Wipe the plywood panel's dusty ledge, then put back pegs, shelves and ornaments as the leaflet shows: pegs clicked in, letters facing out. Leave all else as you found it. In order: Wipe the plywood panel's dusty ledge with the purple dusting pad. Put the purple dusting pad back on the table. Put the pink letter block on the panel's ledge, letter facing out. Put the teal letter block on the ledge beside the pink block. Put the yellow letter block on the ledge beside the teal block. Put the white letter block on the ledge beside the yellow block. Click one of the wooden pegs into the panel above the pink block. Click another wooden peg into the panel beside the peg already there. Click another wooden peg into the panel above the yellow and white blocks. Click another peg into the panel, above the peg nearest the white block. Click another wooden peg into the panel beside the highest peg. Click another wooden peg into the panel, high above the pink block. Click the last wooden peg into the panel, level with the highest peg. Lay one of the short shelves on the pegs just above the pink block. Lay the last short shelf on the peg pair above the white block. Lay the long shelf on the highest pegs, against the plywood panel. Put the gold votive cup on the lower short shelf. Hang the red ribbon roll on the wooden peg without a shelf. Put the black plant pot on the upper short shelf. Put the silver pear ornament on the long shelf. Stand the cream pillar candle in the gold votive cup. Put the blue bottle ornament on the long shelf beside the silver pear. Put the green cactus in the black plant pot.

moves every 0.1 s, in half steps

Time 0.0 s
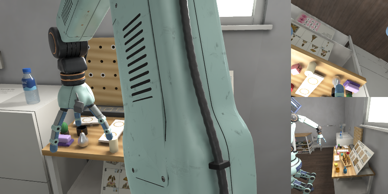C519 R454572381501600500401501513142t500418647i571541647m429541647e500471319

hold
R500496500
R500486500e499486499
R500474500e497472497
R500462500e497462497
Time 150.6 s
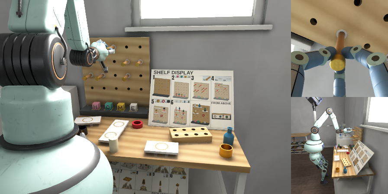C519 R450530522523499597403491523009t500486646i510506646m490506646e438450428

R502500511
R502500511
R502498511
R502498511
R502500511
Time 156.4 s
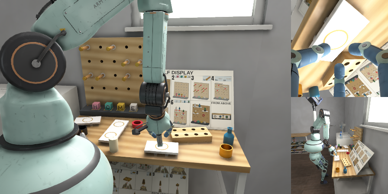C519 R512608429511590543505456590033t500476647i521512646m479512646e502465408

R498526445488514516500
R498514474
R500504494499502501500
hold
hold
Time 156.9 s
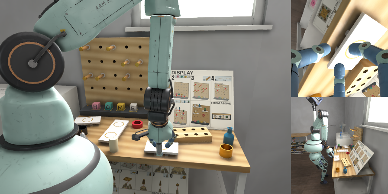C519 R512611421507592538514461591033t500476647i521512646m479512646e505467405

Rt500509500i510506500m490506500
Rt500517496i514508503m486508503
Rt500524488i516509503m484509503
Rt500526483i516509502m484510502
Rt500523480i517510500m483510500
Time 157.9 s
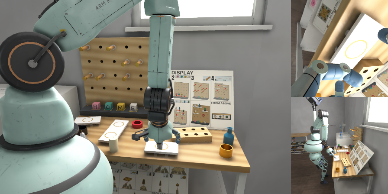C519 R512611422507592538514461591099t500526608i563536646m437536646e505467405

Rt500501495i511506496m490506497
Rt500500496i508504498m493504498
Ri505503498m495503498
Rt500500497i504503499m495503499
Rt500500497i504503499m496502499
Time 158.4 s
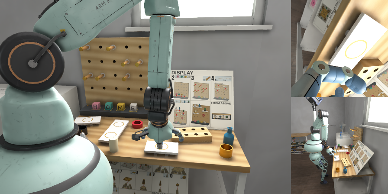C519 R512611422507592538514461591119t500527602i576544642m425544642e505467405

Rt500500497i504503499m496502499
Ri505503498m495503498
Ri505503498m495503498
R500504500t500500501i504502498m496503498
R500516506
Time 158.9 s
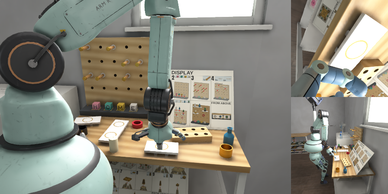C519 R512612422507592538514461591131t500528600i584549639m417548640e505467405

R500530511t500501502
R501538516t500501503
R504540516
R502538514t500500501
R502532514
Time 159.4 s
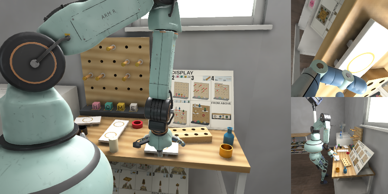C519 R513622426507592538514461591133t500529603i584549639m416549639e509477410

R501518507
R501506501t500500502
Rt500500504
Rt500500505
Rt500500504i495497503m505496503
Rt500500503i493495505m508495505
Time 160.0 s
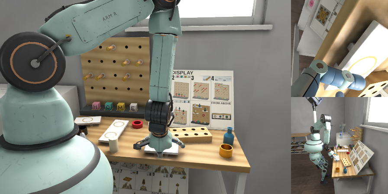C519 R513624426507592538514461591129t500528608i582547641m419547641e509479411

Ri493496504m508495504
Ri494497503m507496504
Rm506497502
Ri496498502m505497502
Rt500500495i496498501m505497501
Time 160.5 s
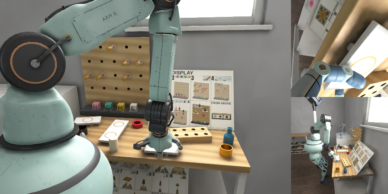C519 R513624426507592538514461591118t500529609i576544644m427542645e509479411

Rt500499498m506497502
Rt500498499m507497502
Rt500498499
hold
Rt500500497i495499502m505499502
hold
R500498500
R500480500
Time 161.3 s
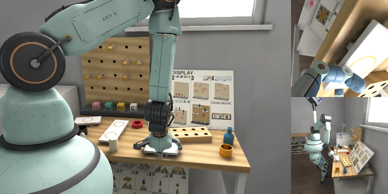C519 R513623426507592538514461591116t500527604i576543643m428540645e509479411

R500460503
R502448511499502499500
R503440527494504497500
R503442562490510495500
R502446599486516494500
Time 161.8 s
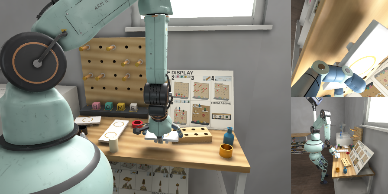C519 R514610433510593534517464592115t500527604i576543643m428540645e498465413

R487448616487518495500
R470446615492520497500
R456446609496520498500
R443446604500518500500
R432446595501516504500
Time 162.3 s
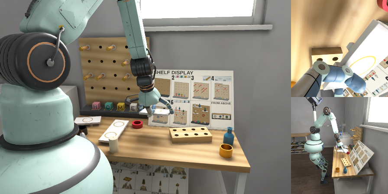C519 R505596462518595525533471590115t500527604i576543643m428540645e474455423

R423446585501516504500
R413448574501516507500
R404450567500514508500
R400450560498512510500
R397450554498510513500
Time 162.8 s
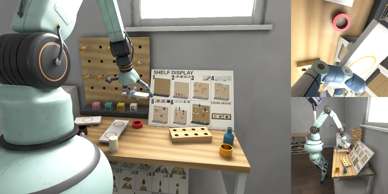C519 R482581482516596522547473584115t500527604i576543643m428540645e456448424

R395448551500508511500
R396448552500504511500
R400446557502500509500
R406446560503496506500
R408450568507490502500
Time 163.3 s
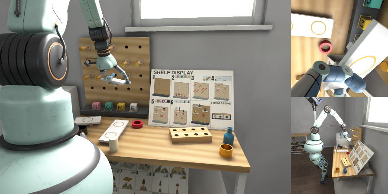C519 R454567497509597522551477583115t500527604i576543643m428540645e443445422

R412456578510482499500
R416472589513474496500
R420488593514468492500
R430504586516466488500
R440514574515466489500
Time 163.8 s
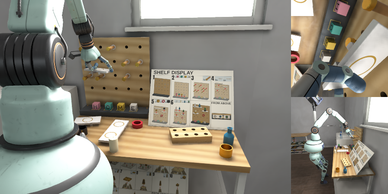C519 R432561521508594534529465589115t500527604i576543643m428540645e434451429

R454516553510474491500
R469514534507482493500
R484508515
hold
hold
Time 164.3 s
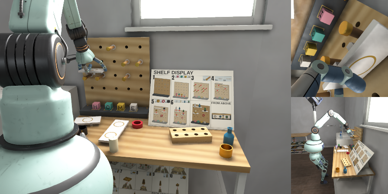C519 R424563529508592539514460591115t500527604i576543643m428540645e430456434

hold
R503506503504500499500
R504512507506500497500
R504520507503500497500
R502524509
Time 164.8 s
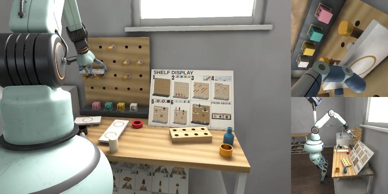C519 R425566530509590542513457589115t500527604i576543643m428540645e430458435

R501526507501500499500
R503522506
R501512504
hold
R500502500
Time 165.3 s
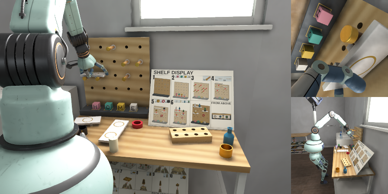C519 R425570532509590543513457589116t500527604i576543643m428540645e430460437

hold
Rt500501497i506503497m494504497
Ri512507492m487508493
Rt500500497i512507492m487507493
Rt500499498i507505495m488507492
Ri500501500m496503497
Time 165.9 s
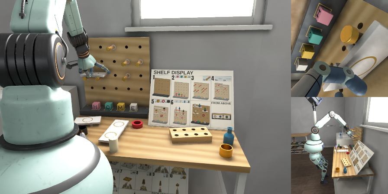C519 R425570532509590542513457589135t500527600i588550636m415548638e430460437

Rt500499498i497499502m500501500
Rt500499498i496498503m502500502
Rt500500499m502499502
Rt500501501
Rt500501503
Rt500501504
Rt500501503
hold
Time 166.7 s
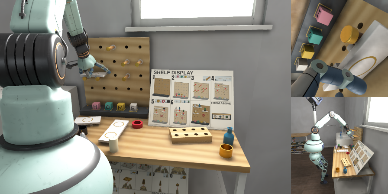C519 R425570532509590542513457589132t500528602i584548639m415548639e430460437

R500498497
R499484493
R498468486t500500502
R497458481t500500504
R494456476499500501500t500500504
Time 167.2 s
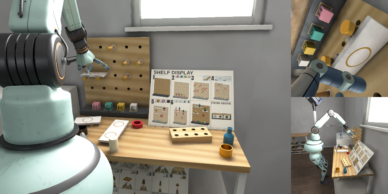C519 R425563528509590543513456589133t500529605i584548639m415548639e430456433

R492472461491502502500t500500504
R487500444484504504500t500500503
R483538434477502505500
R483570429473498506500
R489596434473488503500
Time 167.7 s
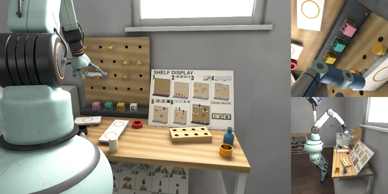C519 R421572511506596526514473595133t500528609i584548639m415548639e429453430

R497606443477482502500
R502606449483480502500
R506606448484478501500
R506598448487478501500
R508588449489480502500
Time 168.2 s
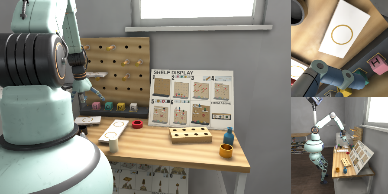C519 R422600497501599512495488599133t500528609i584548639m415548639e429465440

R506568459490484501500
R504546472494488500500
R501522486
hold
hold
hold
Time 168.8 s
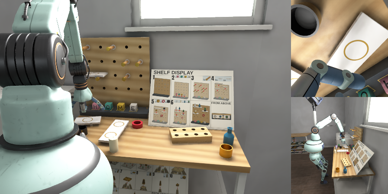C519 R422608492500600508488492599133t500528609i584548639m415548639e429470444

R500516500
R500532500501502501500
R500540503
R500542506
R500540506
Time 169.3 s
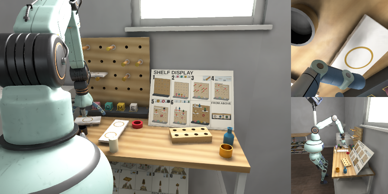C519 R422616492500600509489491599133t500528609i584548639m415548639e429476447

R500534503
R500518500
R500506500
hold
hold
Ri494497504m505497504
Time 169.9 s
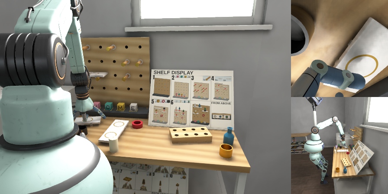C519 R422621493500600509489491599133t500528609i584548639m415548639e429480449

Ri489494506m510494506
Rm509495505
Ri492496503m506497503
Ri493496503m505498502
Ri492496503m506498502
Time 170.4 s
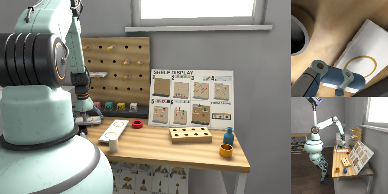C519 R422621493500600509489491599118t500529609i573542644m424543644e429480449

Rt500500495i489495504
Rt500499498i489495504
Rt500498499
Rt500498499i491498503m507498503
hold
hold
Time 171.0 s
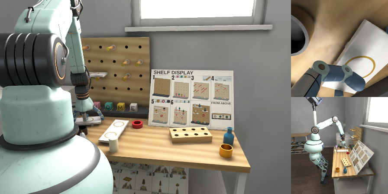C519 R422621493500600509489491599115t500527605i571540645m424543643e429480449

R501480499
R500458500500502500500
R500438508503506500500
R501428521506512503500
R505414544510526507500
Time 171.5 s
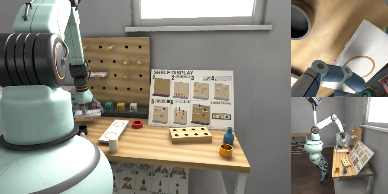C519 R422609495499599511494489599114t500527605i571539646m423542643e429471444

R510404564512542513500
R516394559506552519500
R524390535495552521500
R539394492481530515500
R554400458473504506500
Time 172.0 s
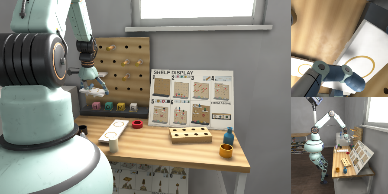C519 R428581504491599512533492594114t500527605i571539646m423542643e437457435

R573410455475484496500
R589418470481476491500
R604428494492474488500
R604436510498474491500
R588434484487462498500
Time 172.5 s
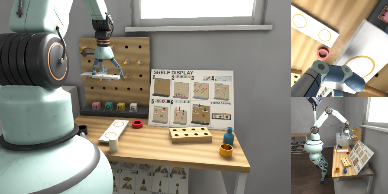C519 R452559498495600499515502599114t500527605i571539646m423542643e446449427

R570432455476452506500
R563424471480458505500
R568418508494470500500
R566434548509492492500
R561454577520512487500
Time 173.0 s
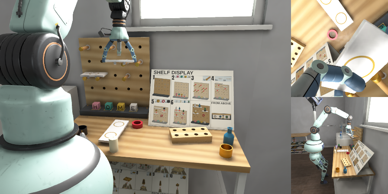C519 R470539497497599489487510599114t500527605i571539646m423542643e452448424

R554476594529528487500
R546496597530534491500
R527516576523532495500
R509530549514526501500
R501522521507514502500
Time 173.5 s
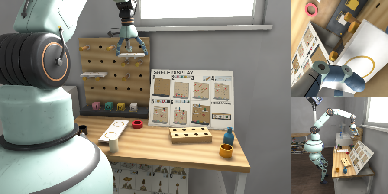C519 R480539518503600509513491599114t500527605i571539646m423542643e456456431

R500508506
hold
hold
R497514508504502502500
R495528515506504503500
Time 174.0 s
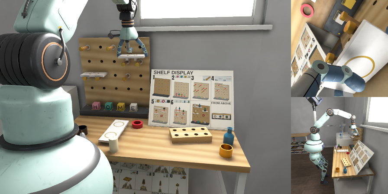C519 R480541520502599511516489598114t500527605i571539646m423542643e456456432

R497534514
R500530511501502501500
R500520506
hold
R500502500
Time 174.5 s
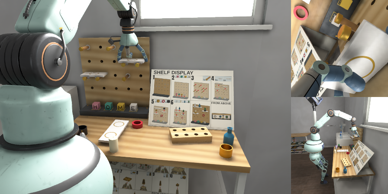C519 R479547522501599513517487598114t500527605i571539646m423542643e456459434

hold
R500502500500500500500t500500497i506504497m494503497
Ri513508493m488507492
Rt500500497i513508493m488508492
Rt500500497i512508492
Rt500500496i505504497m500501500
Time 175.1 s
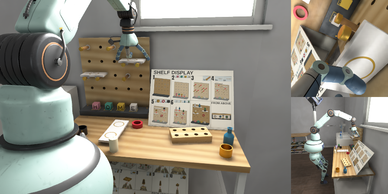C519 R479548522501599513517487598134t500527601i584547639m412549636e456459434

Ri501501499m504499502
Rt500500499i498499502m504499503
Rt500501502
Rt500501503m501500501
Rt500501504
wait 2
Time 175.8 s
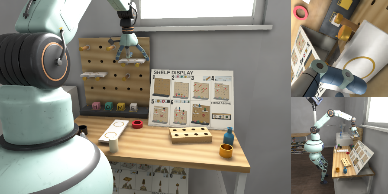C519 R479548522501599513517487598133t500528602i584548639m415549639e456459434

R499480499
R500460497
R500448494t500500502
R500450489497498500500t500501504
R508456471489494497500
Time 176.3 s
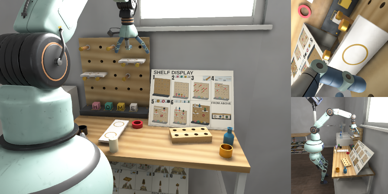C519 R479536520502599511516489598133t500529606i584548639m415549639e456456431

R518474448479488492500t500500504
R516516428468484494500
R506560418460484498500
R487592427463490504500
R471604445471498507500
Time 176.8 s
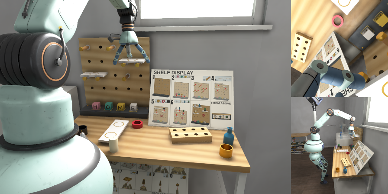C519 R480548501503599483505517598133t500529609i584548639m416549639e456456432

R466614455479504506500
R469618458483508505500
R468616456486510505500
R467614452486510505500
R465608448487510504500
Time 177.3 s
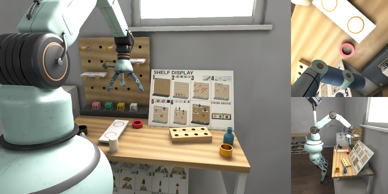C519 R471580488496595468511532594133t500529609i584548639m416549639e456467440

R464606443487510504500
R464600446489510502500
R465596450490510501500
R472574463493508501500
R481548477496506501500
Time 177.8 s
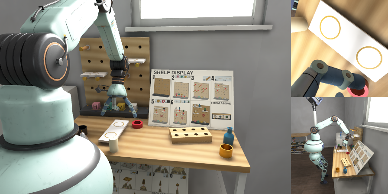C519 R462603475492591460518541589133t500528609i584548639m416549639e455478447

R492524488
hold
hold
hold
Ri489494507m511493507
Ri490495506m510494506
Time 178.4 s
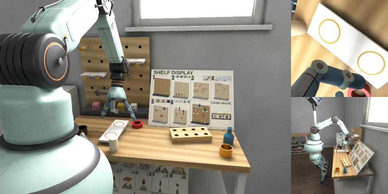C519 R461605474491591460519541589126t500528609i580546642m420546642e455480447

Ri490495505m510494505
Ri494497502m507496503
Ri495497501m506497502
Rt500500496i495497502m506497502
Rt500499498i494497502m506497502
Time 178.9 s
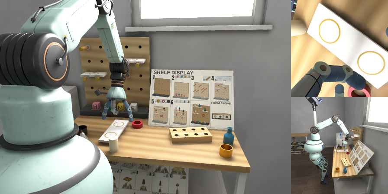C519 R461605474491591460519541589110t500529607i569540646m431540647e455480447

Rt500498499i494497501m505497501
Rt500498499m504497501
Rt500499498i496497500m504498500
Rt500500497i495497500m504498500
Rt500500496i495497500m504498500
R499502499t500500496i495497500m504497500
R497516494t500500496i495497500m504497500
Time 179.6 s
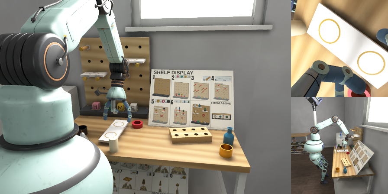C519 R461605474491591460519541589094t500527602i559534647m440535648e455480447

R498530489t500500497i495497500m504498500
R496538484i495497500m504498500
R498540483i496498499m504498499
R498536483t500500501m504498499
R498530486m503498499
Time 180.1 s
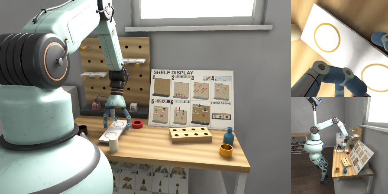C519 R461615470491591459519542589083t500527599i552530647m446531647e455485449

R499518493t500499498
hold
Rt500499497
hold
Ri490494500m508496500
Ri487492500m513492500
